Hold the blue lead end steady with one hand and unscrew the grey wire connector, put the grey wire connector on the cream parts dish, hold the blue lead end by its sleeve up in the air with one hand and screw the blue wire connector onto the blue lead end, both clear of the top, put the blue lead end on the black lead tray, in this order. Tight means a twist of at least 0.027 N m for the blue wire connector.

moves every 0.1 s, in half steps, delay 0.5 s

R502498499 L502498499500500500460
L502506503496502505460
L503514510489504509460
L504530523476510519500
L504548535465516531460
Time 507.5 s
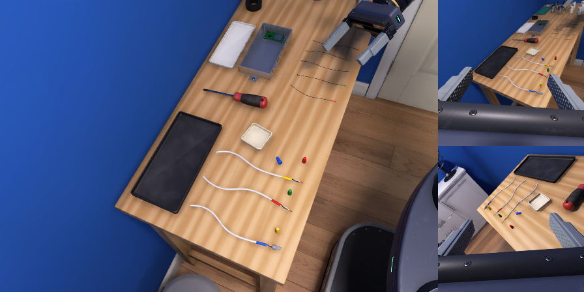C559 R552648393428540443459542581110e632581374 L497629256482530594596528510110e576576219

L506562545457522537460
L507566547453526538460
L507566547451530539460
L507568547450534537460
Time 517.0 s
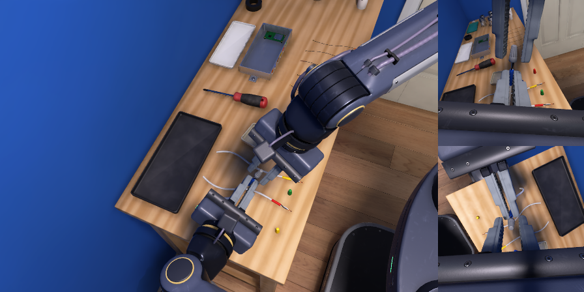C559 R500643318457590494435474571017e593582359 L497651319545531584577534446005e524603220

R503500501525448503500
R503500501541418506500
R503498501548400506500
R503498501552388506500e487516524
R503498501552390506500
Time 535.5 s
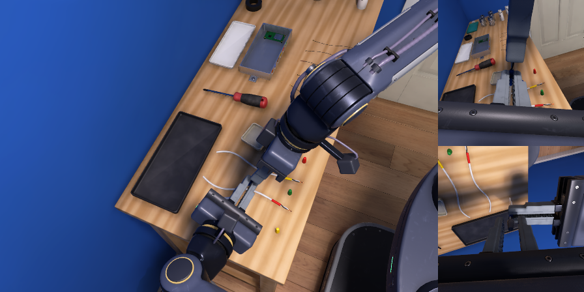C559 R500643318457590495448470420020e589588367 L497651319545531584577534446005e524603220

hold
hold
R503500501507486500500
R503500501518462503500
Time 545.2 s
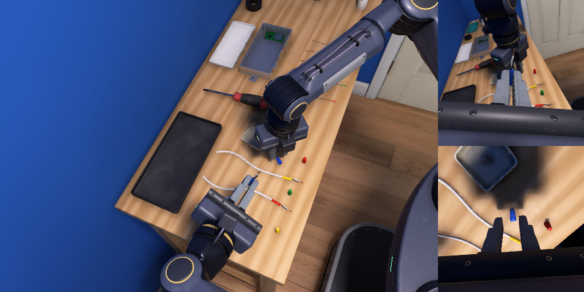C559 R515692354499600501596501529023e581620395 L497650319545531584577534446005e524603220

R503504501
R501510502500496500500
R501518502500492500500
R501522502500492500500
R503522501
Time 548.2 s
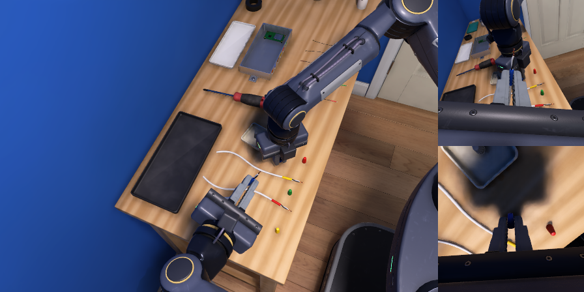C559 R516697353500600500595500531010e580621395 L497651319545531584577534446005e524602220

R493446441475572497500e505480490
R493446441473572493500e503478486
R493444441473572490500e504476484
R494446440474570488500
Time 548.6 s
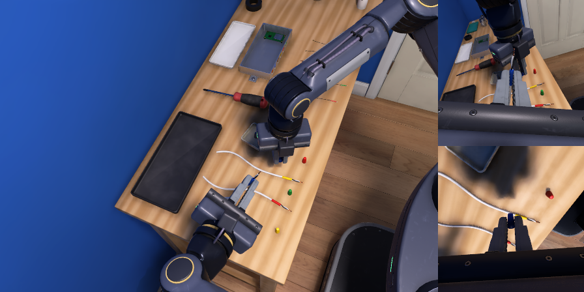C559 R515685345497600492600503501010e581616393 L497651319545531584577534446005e524603220

R494446440473570486500
R494444440469570484500 L501496497505504501500
R494444443468568482500 L499496494512510504500
R494444443469566479500 L495494491520518507500
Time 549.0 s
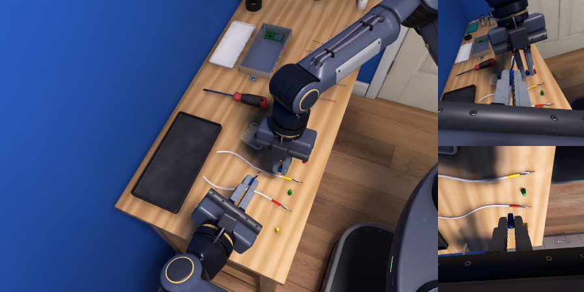C559 R513673333492597478587496452010e583610390 L497651319545531584577534446005e524602220

R493444441468566475500 L493492488528524509500
R492446444467564473500e501484483 L489490486536526509500
R489450451465564472500e501488486 L490492483541528510500
R489456458465562469500e501490490 L490492483541526510500
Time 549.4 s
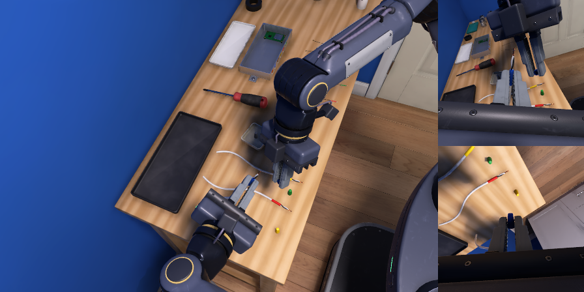C559 R511662321486593465553476418010e584604386 L497650319545531584576535446005e523603220

R486462464464560468500 L490490483540524509500
R485462467463558466500 L488488484542522508500
R484466470463556466500 L488490484544522506500
R481466472464554463500 L490490483545520505500
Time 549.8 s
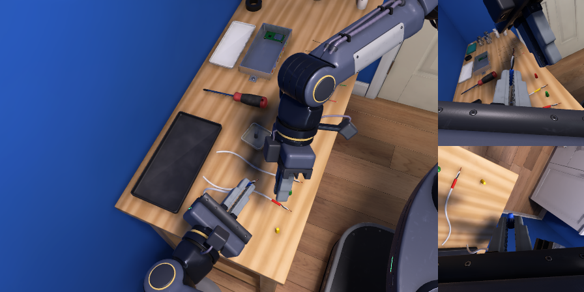C559 R510651309482586452506452412010e585600382 L495649317556518581566549443005e517612220

R475472473463550462500 L491490485543516505500
R464482479467544464500 L493492488533510504500
R456494485469538467500 L496494493522508501500
R460504499478526478500 L500498496510504501500
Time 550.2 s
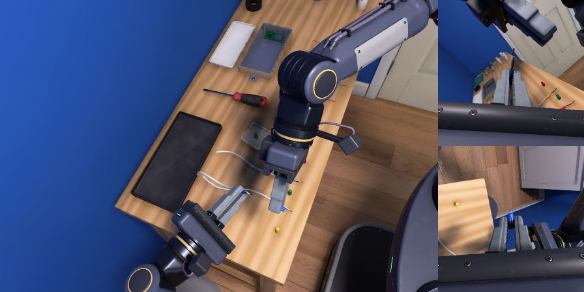C559 R507644302478578442464438430010e586597379 L493648313568502573554567448005e509625222

R470508509487516487500
R484506512494508494500
R493506509
R498504508 L503498501
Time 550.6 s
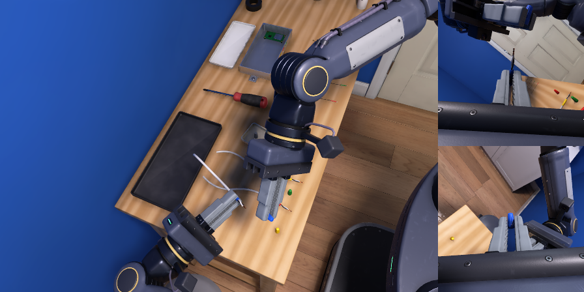C559 R501638296474567431424441471010e584597376 L490646310577484561544583467005e504637226

hold
hold
hold
R503498501501500502500
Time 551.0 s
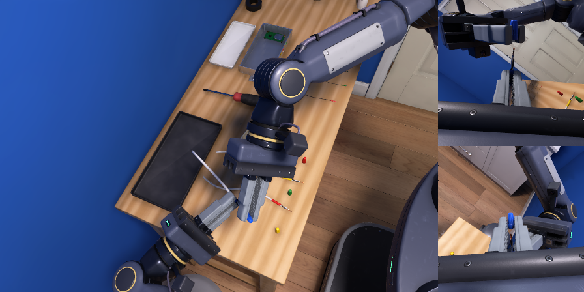C559 R494639296472563427415449488010e579600376 L489646309578481559543585470005e504639227

R504500502502498503500
R504504507504498502500
R502506511504498502500
R498506513502498503500e495512508
R496508512e495514510
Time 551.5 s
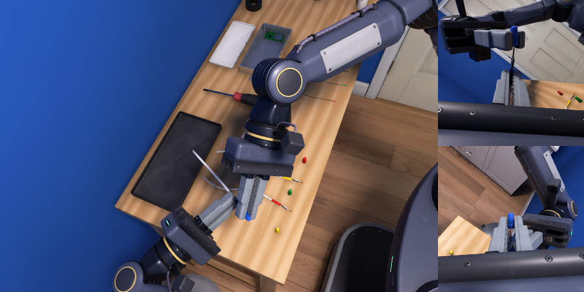C559 R493640297472563427415449488010e579600376 L489646309578481559544585469005e504639227

R496506512499500503500e496512509
R498504508498502504500
R500502504495508510500
R500500504490512518500
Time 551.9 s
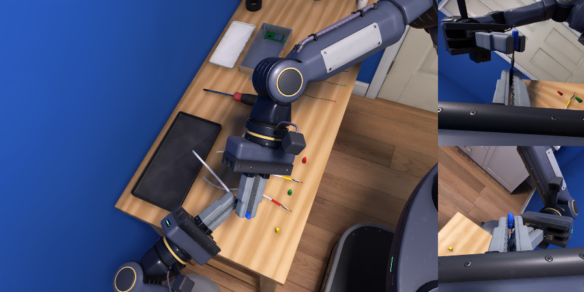C559 R493641299472564429416447486010e580600377 L489646309578481559544585469005e504639227

R501498502487516524500
R501498502486518527500
R501498502488516523500
R502498503493510516500
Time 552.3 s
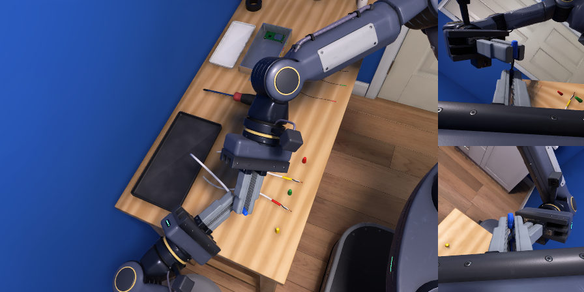C559 R492642301470562428417445487010e579602378 L489646309578481559544585469005e504639227

R502498503497506507500
hold
hold
R503500501500500500500
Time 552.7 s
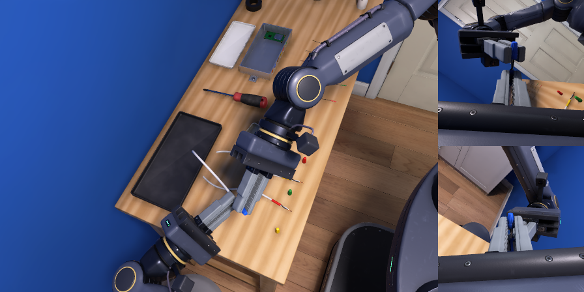C559 R491642301452549427428431502010e585602384 L489646309578482559543585469005e504639227

R501500502500500500514
hold
hold
hold
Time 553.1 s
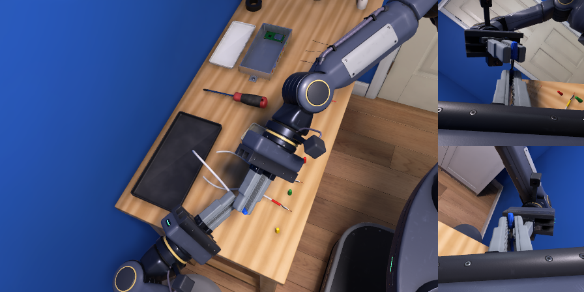C559 R491642301447544428431428506010e587603387 L489646309578481559543585469005e504639227

R505496497
R508494498501500502500
R512488497505498504500
R519482496507496508500
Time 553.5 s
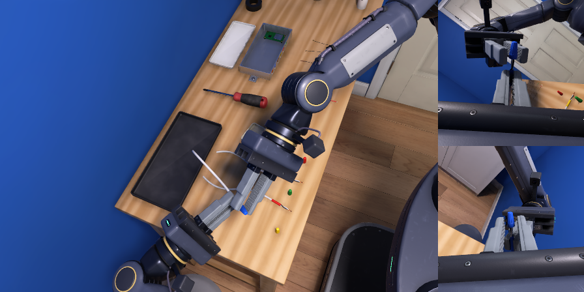C559 R491642301447544427431428506024e587603387 L489646309578481559544585469005e504639227

R524476493511492510500
R524476493521486520500 L502500499495498499500
R520478495534478533500 L501502497489494497500
R512486497552466548500 L501504495481490495500
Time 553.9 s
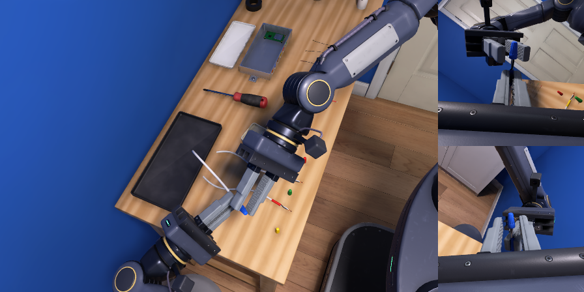C559 R492642301447544428431428506024e587603387 L489646309578481559544585469005e504639227

R507492500567456560500 L500506493473484493500
R503494501572450566500e491502496 L499508491466482495500
R504496502574446565500 L498508489465480493500
R502498503575442562500 L501508490464480491500
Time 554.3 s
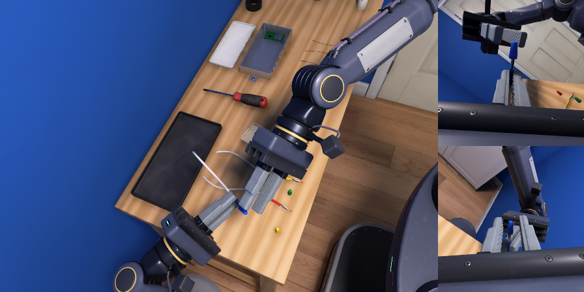C559 R495638300447546429437422495024e591599385 L489646309578482560544584468005e504639227

R501496502577438561500 L500506488464480491500
R503496501577436559500 L502506487463480492500
R502496503575434555500 L502504487464482494500
R504496502576432552500 L502504487465482493500
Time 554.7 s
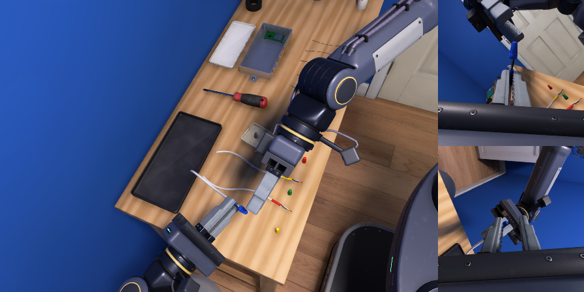C559 R497636299447554435479417448024e591597384 L489647308571490570551576459005e507632221

R502496503578428551500 L502504487464480491500
R503496501575428548500e472514491 L503504486465480493500
R503496501573424545500 L503502486468482494500
R502498503574422542500 L504500491475488494500
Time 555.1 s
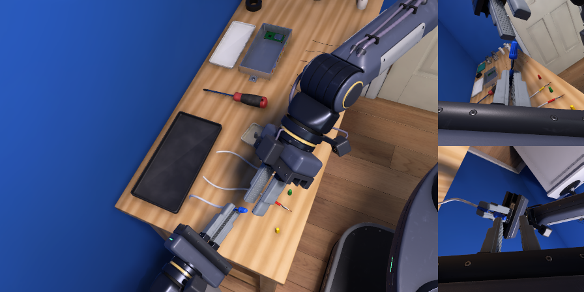C559 R497636300447565445545466417024e589598383 L488649305559507581563558449005e513621215

R502496503575420539500 L503500493484492496500
R501498502573420536500 L503498498
R501498502573416533500
R501500502570416528500e470512478 L503498501498500501500
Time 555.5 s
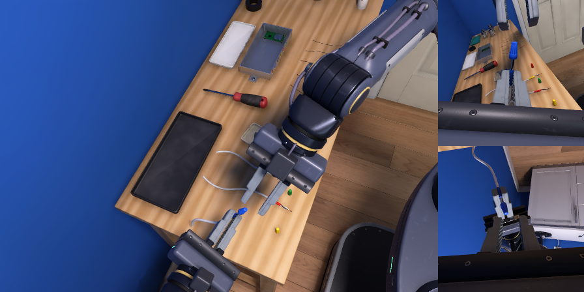C559 R497635300448573455582528450024e584600381 L488650302548524584573541446005e521610213

R501500502571414525500
R500502500570412523500
R498502501568412520500
R499502503569408517500e472510473
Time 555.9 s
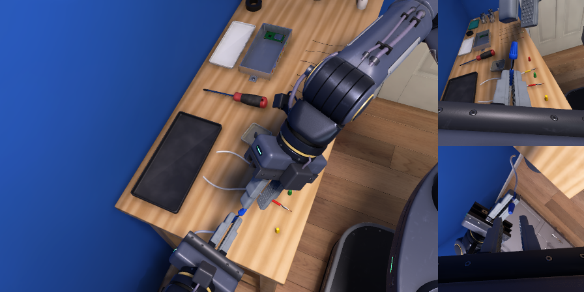C559 R497635301450580466578559523024e579602378 L489651301545531584577534446005e525604214

R501502502568408513500
R500502500564410510500
R500502500558416507500
R499500503544434504500e482508478
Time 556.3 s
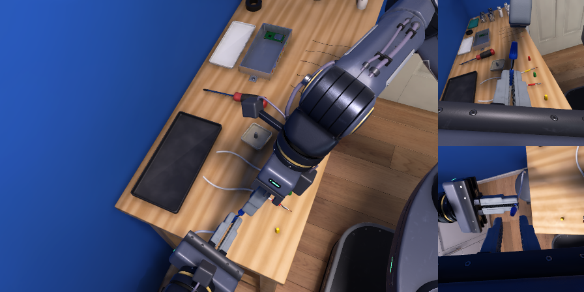C559 R496635301453585477533541585024e574603373 L488651301545532584577534446005e525604214

R501500502531456500500
R501500502516478500500
R503498501505492501500
hold
